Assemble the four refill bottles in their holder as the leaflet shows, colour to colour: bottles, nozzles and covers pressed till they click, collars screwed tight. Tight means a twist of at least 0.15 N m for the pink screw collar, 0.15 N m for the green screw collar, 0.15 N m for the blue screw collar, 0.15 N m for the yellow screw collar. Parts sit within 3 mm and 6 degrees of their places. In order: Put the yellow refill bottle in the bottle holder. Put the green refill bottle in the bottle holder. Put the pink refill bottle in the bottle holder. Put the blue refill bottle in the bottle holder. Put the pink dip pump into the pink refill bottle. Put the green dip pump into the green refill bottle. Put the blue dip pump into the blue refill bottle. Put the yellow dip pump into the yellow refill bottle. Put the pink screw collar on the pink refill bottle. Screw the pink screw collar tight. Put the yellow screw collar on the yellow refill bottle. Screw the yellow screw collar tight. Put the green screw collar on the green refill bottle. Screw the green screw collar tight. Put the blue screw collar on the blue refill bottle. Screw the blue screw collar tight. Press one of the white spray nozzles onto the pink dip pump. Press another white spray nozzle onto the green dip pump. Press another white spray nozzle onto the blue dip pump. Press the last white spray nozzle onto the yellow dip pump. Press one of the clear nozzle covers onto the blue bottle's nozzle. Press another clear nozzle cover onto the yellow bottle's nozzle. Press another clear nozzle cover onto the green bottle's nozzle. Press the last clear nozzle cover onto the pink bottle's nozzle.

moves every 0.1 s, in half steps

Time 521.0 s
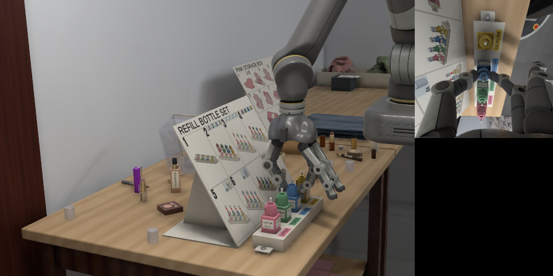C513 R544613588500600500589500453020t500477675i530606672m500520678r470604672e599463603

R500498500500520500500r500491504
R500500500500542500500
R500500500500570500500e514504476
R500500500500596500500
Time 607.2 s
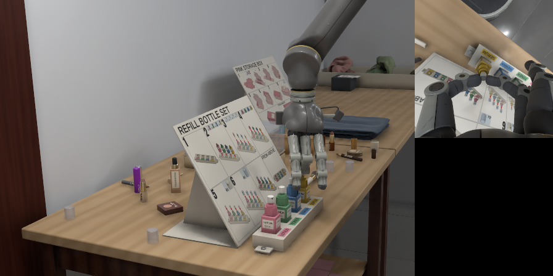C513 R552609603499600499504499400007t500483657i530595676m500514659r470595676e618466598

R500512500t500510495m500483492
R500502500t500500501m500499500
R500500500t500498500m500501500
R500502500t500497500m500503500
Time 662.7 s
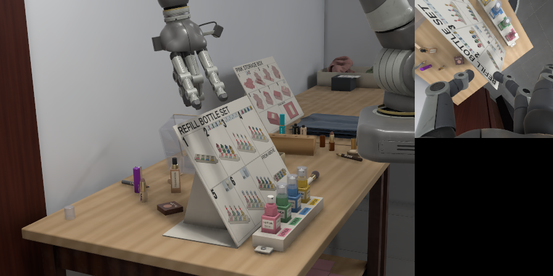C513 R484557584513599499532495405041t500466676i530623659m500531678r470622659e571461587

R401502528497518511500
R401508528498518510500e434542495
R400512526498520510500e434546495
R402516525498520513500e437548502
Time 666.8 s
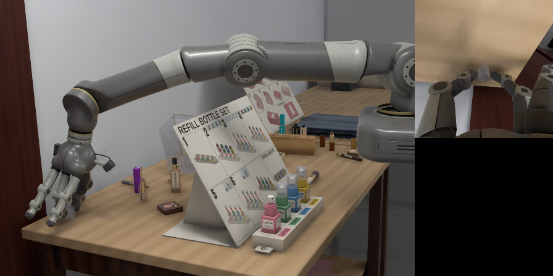C513 R405628605477597504464495407030t500472676i530622660m500526678r470621660e517538595

Rt500505500m500496500
Rt500505500m500496500
Rt500505500m500496500
Rt500503499m500496499
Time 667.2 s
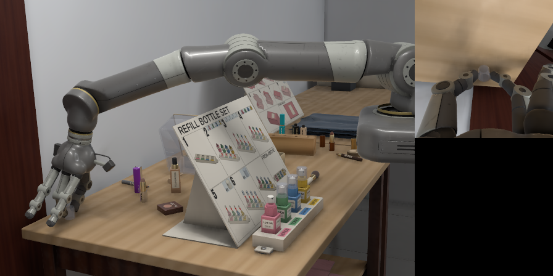C513 R405628605477597504464495407023t500477676i530622660m500523678r470621660e517538595

Rt500510496i500500499m500484494r500500499
Rt500517493i500496503m500472488r500496503
Rt500519492i500493505m500469486r500493505
Rt500520492i500494504m500469486r500494504
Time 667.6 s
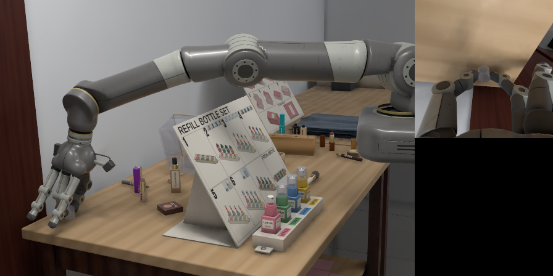C513 R405628605477597504464495407019t500478675i530611668m500521677r470611668e517538595

Ri500496502r500497502
Rr500499500
Ri500502499
hold
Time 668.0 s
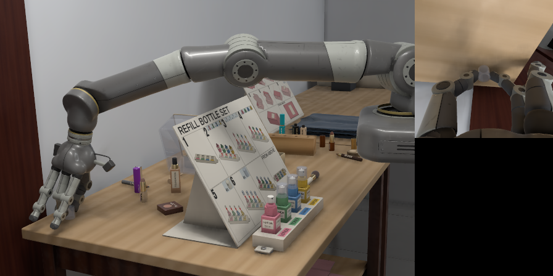C513 R405628605477597504464495407019t500478675i530605672m500521677r470603673e517538595

hold
R500494500
R502486499
R504476498
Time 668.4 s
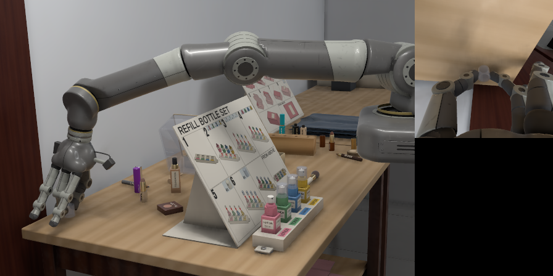C513 R405626605477597504464495407019t500478675i530608670m500521677r470603674e517537595

R508468498
R511466499
R509466500
R505478502
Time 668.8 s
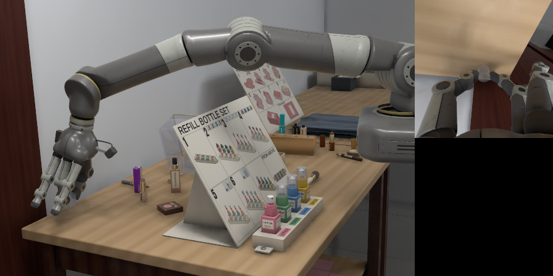C513 R407619604477597504464495407019t500478675i530608670m500521677r470603674e518529593

hold
hold
hold
R500476500
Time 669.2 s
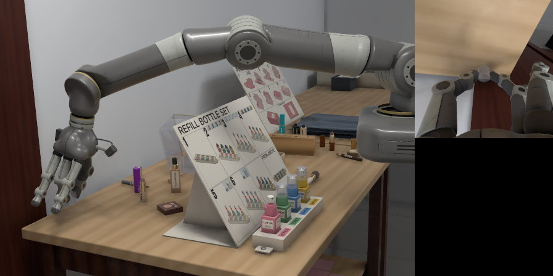C513 R407618605477597504464495407019t500478675i530608670m500521677r470603674e518528593

R500448500e505480493
R502420499
R503404496500496500500
R509398486500490500500
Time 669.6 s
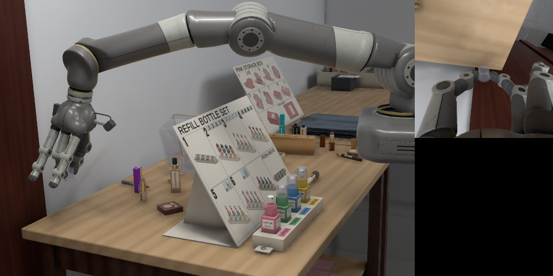C513 R407600604477597503466495406019t500478675i530608670m500521677r470603674e520520592

R517404473499484498500
R529416453499480498500
R539428441500478500500
R547438432502476499500
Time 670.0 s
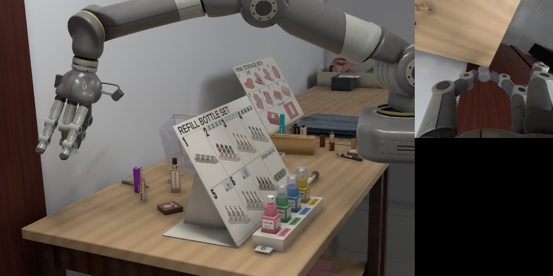C513 R414582593476597499482495402019t500478675i530608670m500521677r470603674e527504588

R554446431501476497500
R557456429499476498500
R563462430500476500500e555434466
R570466431502476499500
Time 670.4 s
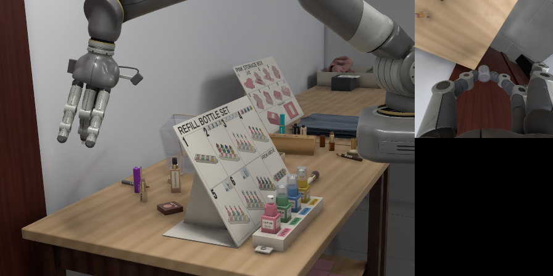C513 R428572577477597495501495400019t500478675i530608670m500521677r470603674e539488581

R573470432501476497500
R577476436499476498500
R581480443499476498500
R586482445499474498500
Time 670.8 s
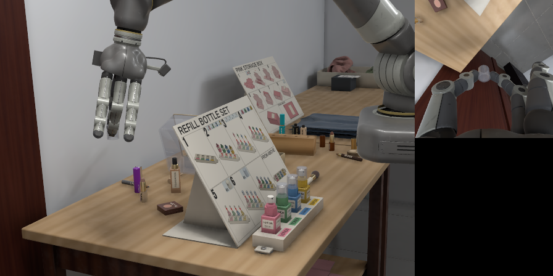C513 R446567563478597491520495402019t500478675i530608670m500521677r470603674e554474578

R590486452501474497500
R592492460501474497500
R595494465499474498500e566458510
R597498473499474498500
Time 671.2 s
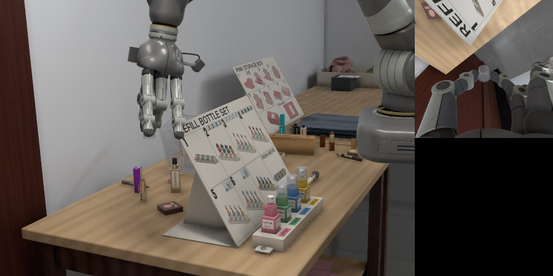C513 R467565554480597486540495408019t500478675i530608670m500521677r470603674e569463580

R601500478499474498500
R601504485501474497500
R602508491501474497500
R601514498501476497500
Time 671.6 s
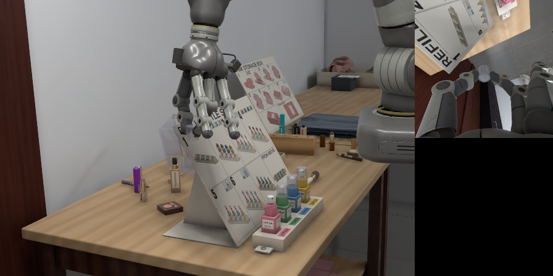C513 R490567551484597483557495418019t500478675i530608670m500521677r470603674e584456586

R599516504499476498500
R600520508499474498500
R598526514502474499500
R594534518502476499500
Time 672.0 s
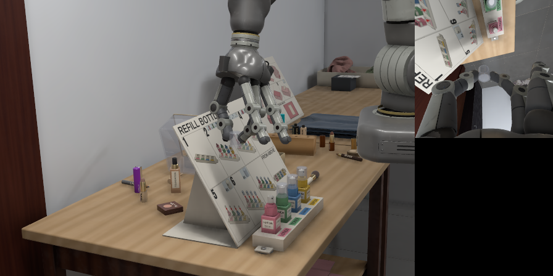C513 R512572553487597481572496431019t500478675i530608670m500521677r470603674e598452594

R590544520499474498500
R574558520499474498500
R556570516501476497500
R530576509501484497500
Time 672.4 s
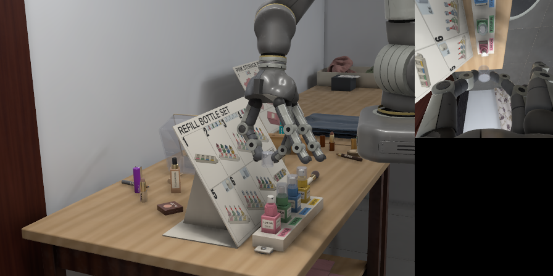C513 R527586557492597478584495446019t500478675i530608670m500521677r470603674e602451596

R511576503
R501564502500498500500
R500548500
R500526500
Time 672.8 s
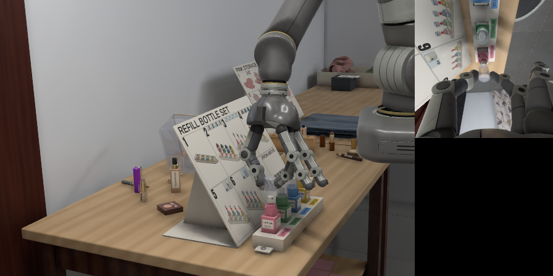C513 R528599557492597478585495447019t500478675i530608670m500521677r470603674e591453591

hold
hold
hold
Rt500523490m500464482r500506496
R500502500499500498500t500530485m500455474
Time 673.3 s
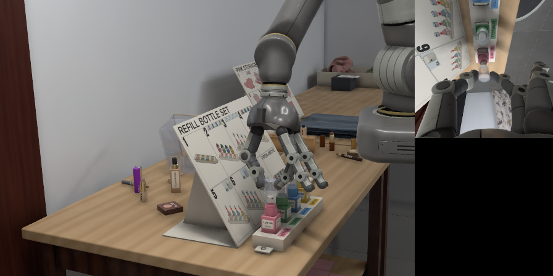C513 R528599557492597478585495447019t500478675i530608670m500521677r470603674e590453591

R501504502t500531485m500454473
R500508500m500454472r500505497
R502510499m500453472e493502490
R500510500e492502489
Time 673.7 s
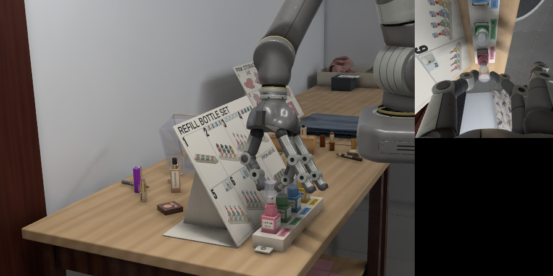C513 R528600557493597478585494447018t500479675i530608670m500521677r470606672e589454590

R501510502
R499512503
R500512500
R500510500
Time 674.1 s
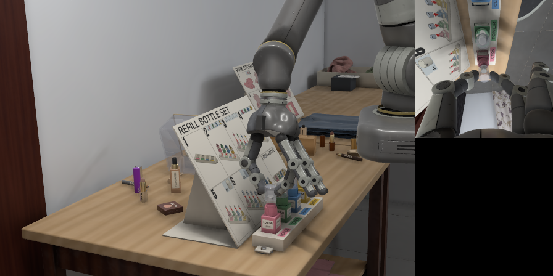C513 R528603557493597478585494447018t500479675i530608670m500521677r470608670e586455588

R500510500
R500510500
R500512500
R500512500
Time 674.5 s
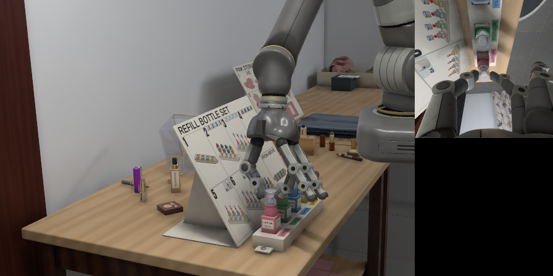C513 R528606557493597478585494447018t500479675i530608670m500521677r470608670e584455588

R500510500
R500510500
R500512500
R500516500
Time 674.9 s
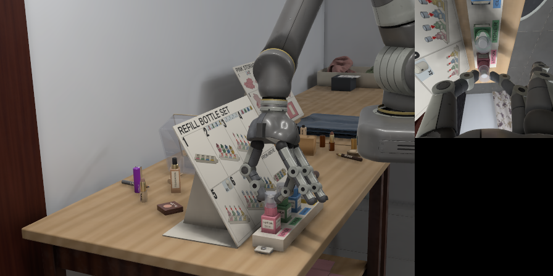C513 R528607557493597478585494447018t500479675i530608670m500521677r470608670e582456587

R502520499
R502524499
R501526497
R501526497
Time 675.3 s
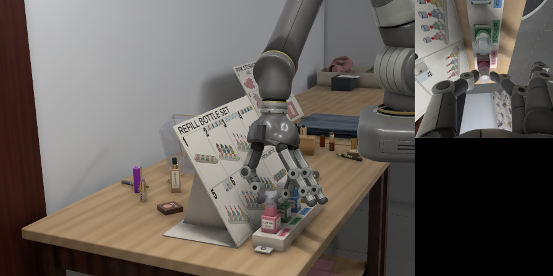C513 R528608557492597477585494447018t500480674i530608670m500521677r470608670e581456587

hold
R502518499
hold
hold
R502508499t500516494m500474490e490504507
